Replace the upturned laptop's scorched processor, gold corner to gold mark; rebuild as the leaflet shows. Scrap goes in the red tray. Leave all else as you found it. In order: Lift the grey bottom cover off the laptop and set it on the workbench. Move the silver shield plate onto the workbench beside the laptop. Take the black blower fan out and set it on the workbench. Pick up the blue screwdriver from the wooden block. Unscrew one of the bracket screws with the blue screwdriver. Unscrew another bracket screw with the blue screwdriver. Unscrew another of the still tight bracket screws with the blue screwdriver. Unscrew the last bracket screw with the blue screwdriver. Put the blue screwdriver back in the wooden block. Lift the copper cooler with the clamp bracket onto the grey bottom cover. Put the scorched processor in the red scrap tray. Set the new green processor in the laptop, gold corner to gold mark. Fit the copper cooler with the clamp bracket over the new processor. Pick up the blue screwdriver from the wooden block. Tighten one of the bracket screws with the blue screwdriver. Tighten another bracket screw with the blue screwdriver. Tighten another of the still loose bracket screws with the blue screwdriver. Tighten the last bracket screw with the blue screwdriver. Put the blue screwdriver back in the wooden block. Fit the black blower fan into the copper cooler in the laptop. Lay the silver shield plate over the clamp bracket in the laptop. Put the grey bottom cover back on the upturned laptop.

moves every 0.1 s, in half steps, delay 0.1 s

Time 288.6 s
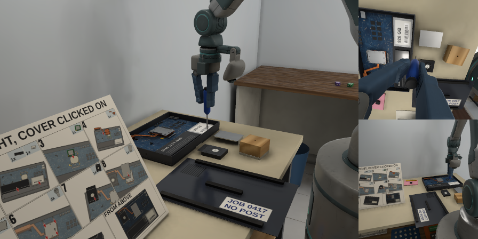C519 R521576507500600499580499440021e577451455

R412504552502406503500
R414504553501406502500
R418506552500406502500
R435512540502406502500
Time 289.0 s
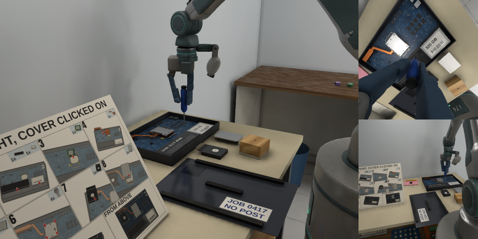C519 R503577517501600499600499502021e565462463

R457516530502412502500
R479510515501442502500
R496502505501476503500
hold
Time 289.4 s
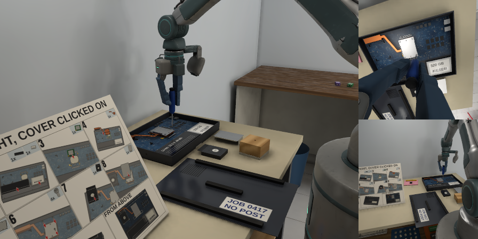C519 R495580523500600500587500550021e558470468

hold
hold
hold
R501502498500502500500
R500506500500504500500
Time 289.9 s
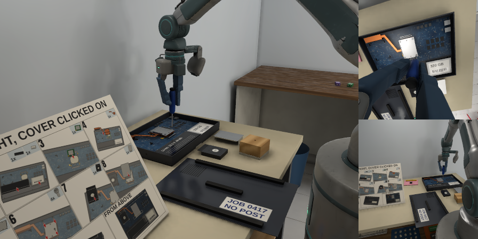C519 R495580523500600500587500550021e559470468

R500508500
R499508497500508500500
R499504493500548500500
R498504487500592500500
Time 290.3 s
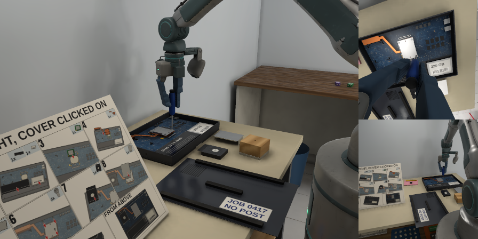C519 R495582523500600500589500545021e558471468

R497504486500618500500
R495504487500622500500
R492504490498624502500
R490504492498624502500
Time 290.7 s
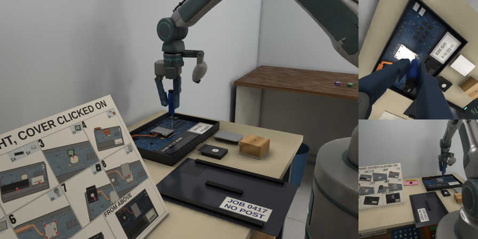C519 R494582521501600501595500468020e557470467

R489504494498624501500
R488504497500624500500
R488504498500624503500
R490502502501624503500
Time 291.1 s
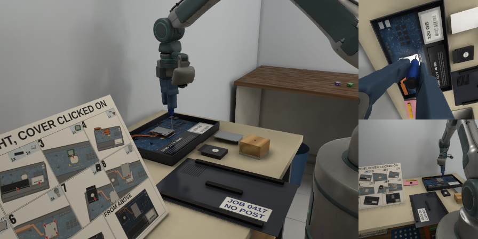C519 R492582520501600500537500407020e556472467

R491502504501624502500
R492502505500624502500
R493502507500624502500
R495502508501624502500
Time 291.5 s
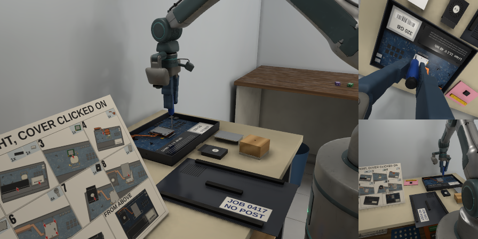C519 R490582521501600500455500411020e555473468

R498502511501624502500
R501502510501624501500
R504502509502626501500
R505502508502626501500
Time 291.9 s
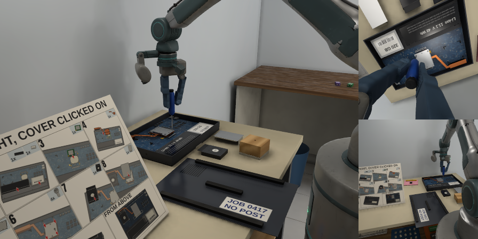C519 R490582524500600500403500476020e554474469

R507502507502624500500
R510502505502624502500
R511502503501624502500
R513502502500624500500
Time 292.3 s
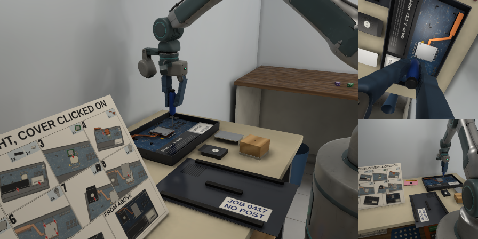C519 R491582526500600500418500558020e555474470

R511502498500624500500
R514502495501624498500
R512502492502624501500
R510502492500618500500
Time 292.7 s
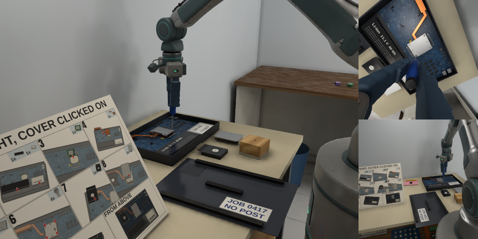C519 R493582526500600500490500599020e557473470

R506502492500578500500
hold
R501502497500506500500
R501502497
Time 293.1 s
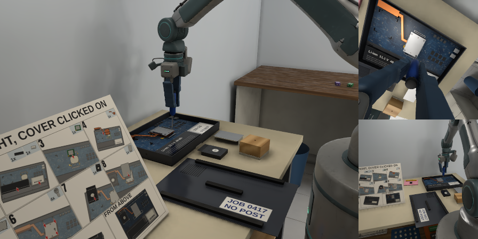C519 R494582525500600500534500594020e557472469

hold
hold
R501494497
R501486497
R501484497
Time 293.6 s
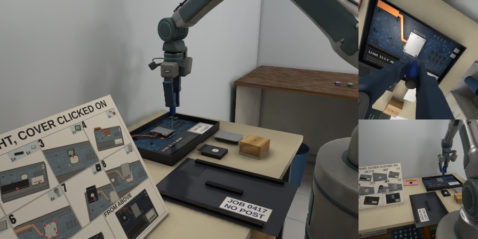C519 R494582525500600500535500594020e557472469

hold
R501496497
hold
hold
R498498501500450500500
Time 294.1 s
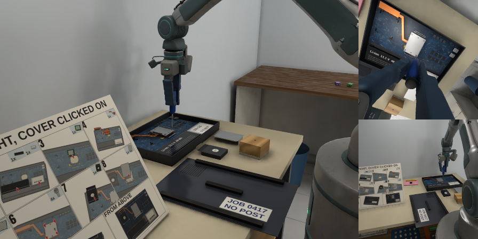C519 R494580525500600500535500594020e558471469

R493498505500402500500
R491498504500374500500
R490498500500374502500
R490498498500374502500
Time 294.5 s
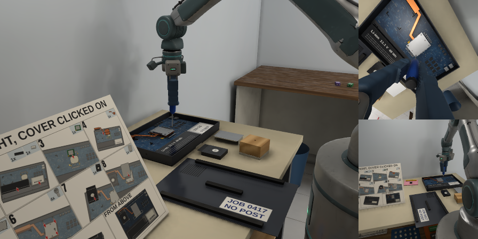C519 R493581526500600500482500598020e557473470

R489496495499374502500
R489496495500374500500
R491496492501374501500
R494498490501374502500
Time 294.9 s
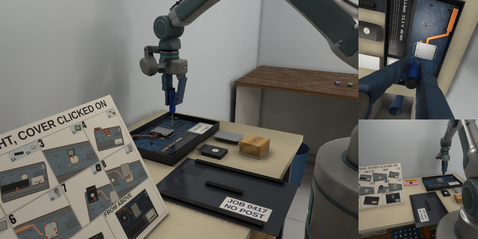C519 R491581525500600500413500549020e556474470

R496498487500374500500
R499496486500374500500
R500496486498374500500
R503496486498374499500
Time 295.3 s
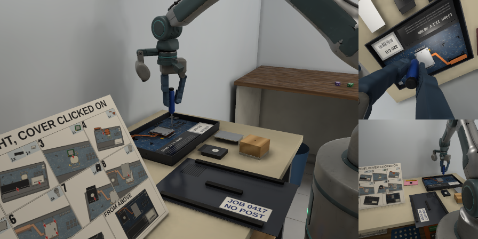C519 R489581523500600501407500464020e555473468

R504498486500372500500
R507498487500372500500
R510498489500374500500
R512498492500374500500
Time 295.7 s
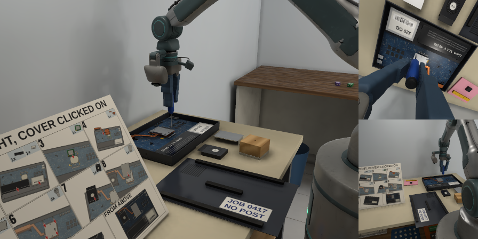C519 R490580521500600500469500405020e556472467

R514496495500372500500
R514496498500372500500
R513498500500374500500
R512500503500374500500
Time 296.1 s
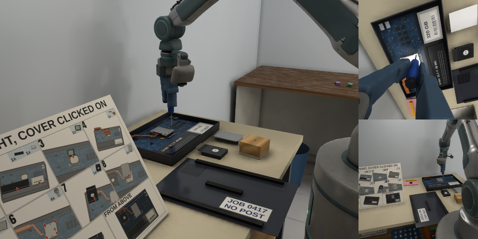C519 R492580520500600500554500416020e557470467

R511500503500382500500
R508502502500424500500
R504506499500478500500
R497506497500546500500
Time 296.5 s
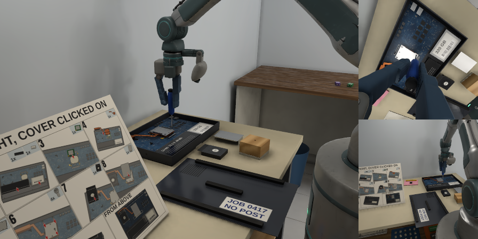C519 R494581521500600500597500475020e558470467

R492504494500594500500
R489502493500622500500
R490502495501626502500
R489502497501628501500
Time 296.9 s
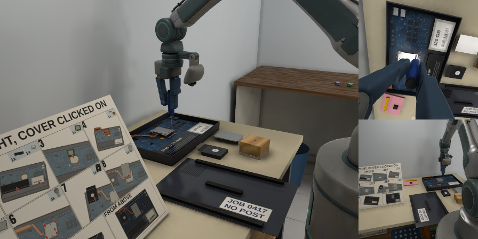C519 R493582520501600500572500431020e557471467

R488502499501626503500
R490502505499626502500
R491502507500626502500
R493502509500628502500
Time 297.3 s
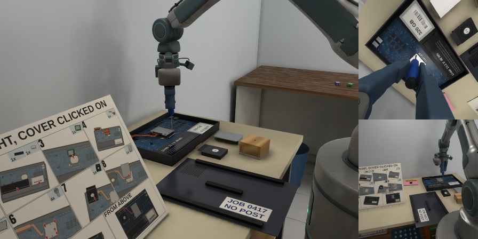C519 R491582521501600500493500400020e555472467

R494502508502628501500
R499502510503628501500
R501502510501628501500
R503500510502628501500
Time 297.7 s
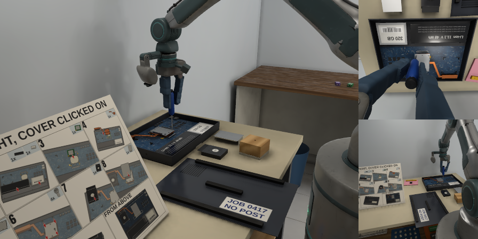C519 R489582523501600500419501442020e554474469

R505500509502626501500
R509500508502626500500
R510500506502628502500
R511500503500628500500
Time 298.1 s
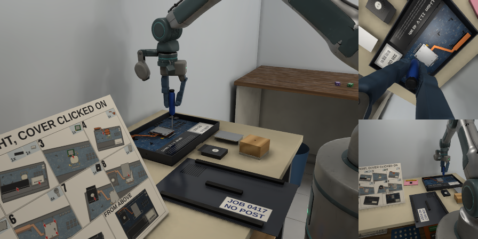C519 R490582525500600500403500525020e555475470

R513500503500628500500
R513500500500628500500
R514500495503628500500
R512500492501626498500
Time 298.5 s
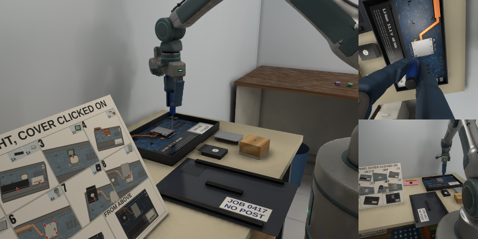C519 R492582526500600500458500591020e556474470

R510500492500618498500
R506492494500578500500
R503486495
R501484497500506500500
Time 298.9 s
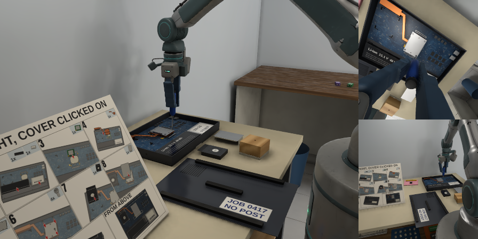C519 R494582525500600500533500595020e557472469

R501490497500500500500
hold
hold
R498498501500450500500
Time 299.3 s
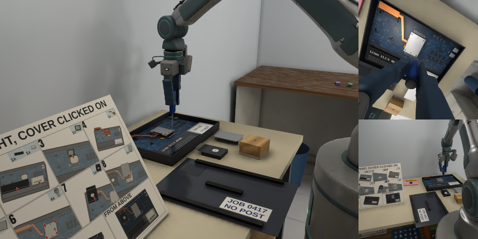C519 R494580525500600500535500594020e558471469

R495498504500400500500
R491498504500374502500
R490498500500374502500
R488498498500374502500
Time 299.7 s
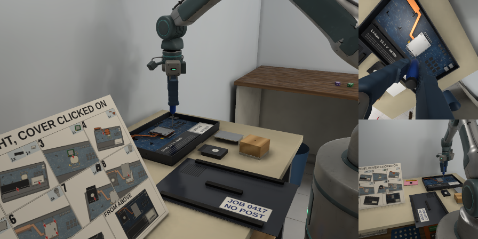C519 R493581526500600500481500598020e557472470

R489498495500374500500
R490498493500374500500
R492496491500374500500
R494496490498374501500
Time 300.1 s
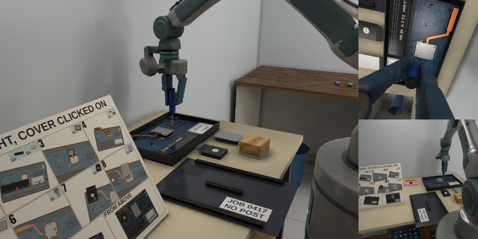C519 R491581525500600500413500549020e556474469

R495496489499374502500
R497498488500374502500
R500496486500374500500
R504498484500372500500
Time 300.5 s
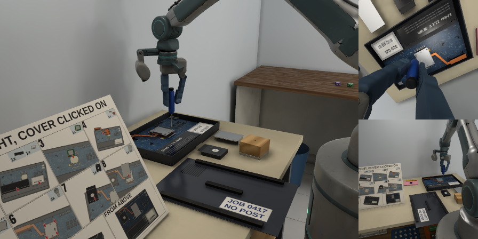C519 R489581524499600500407499464020e555473469

R506496487500372500500
R509498489500374500500
R510496489500374500500
R511498490500372500500
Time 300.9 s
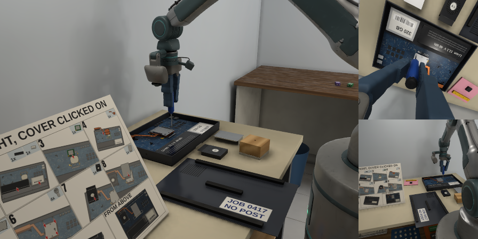C519 R490580521500600500469500405020e556472467

R512496495500372500500
R514496498500374500500
R515498499500374500500
R513500501500374500500
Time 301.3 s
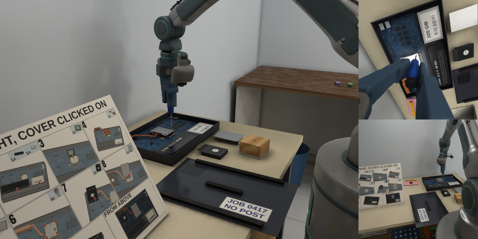C519 R492581520500600500554500416020e557470467

R510500504500382500500
R507504503500424500500
R504506499500478500500
R499506494500546500500
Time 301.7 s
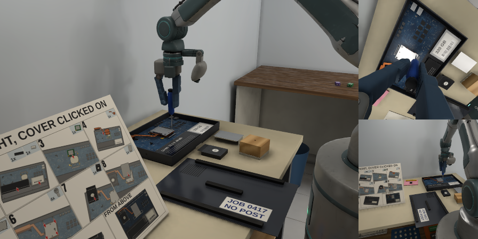C519 R494581521500600500597500475020e558470467

R492504494500594500500
R489504493500622500500
R488502496501626502500
R487502498501628501500
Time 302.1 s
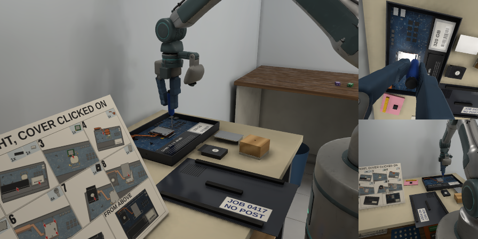C519 R493582520501600500572499431020e557471467

R487502501501628503500
R490502505499628502500
R491502507502626502500
R493502509502628502500
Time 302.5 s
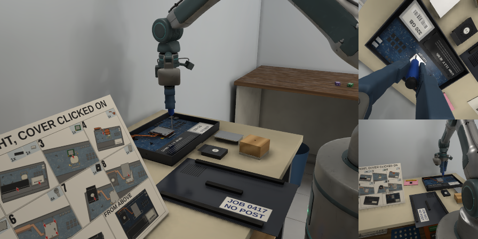C519 R491582521501600500493500400020e555473468

R495502510502628501500
R499502510501628502500
R501502510501626501500
R503500510502628501500
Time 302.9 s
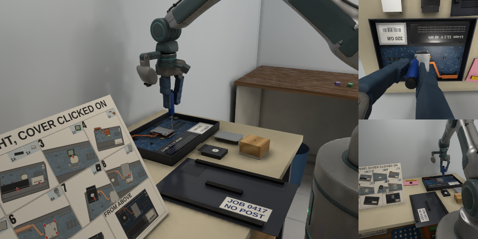C519 R489582523501600499419500442020e554474469

R505500509502628501500
R509500508502628500500
R510500508502628500500
R512500505502628499500
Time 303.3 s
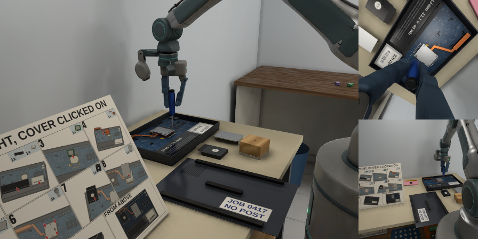C519 R490582525500600500403500525020e555475470

R513500503502628499500
R514500498502628499500
R514500495500628500500
R512500492500628500500
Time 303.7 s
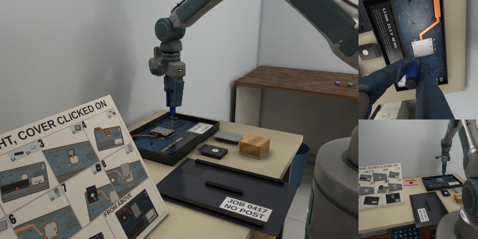C519 R492582526500600500458500591020e556474470

R510500492500618498500
R506492492500578498500
R503486495
R501484497500506500500
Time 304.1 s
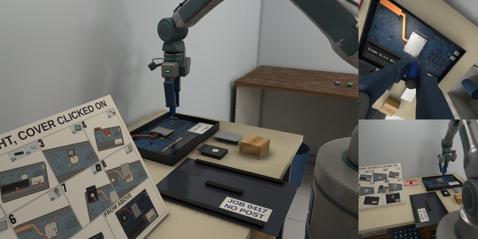C519 R494582525500600500532500595020e557472470

hold
hold
hold
R498498501501450502500
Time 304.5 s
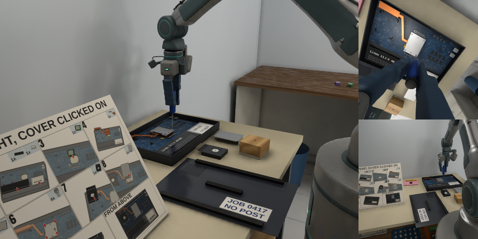C519 R494581525500600500535500594020e558472469

R494498502501400502500
R491498504500374502500
R490498502500374500500
R490498498500374500500
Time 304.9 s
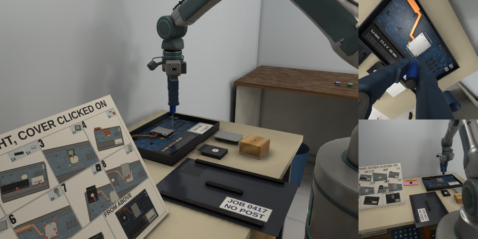C519 R493581526500600500481500598020e557472470

R489498495499374502500
R490498493499374502500
R492498491501374501500
R492496490501374502500
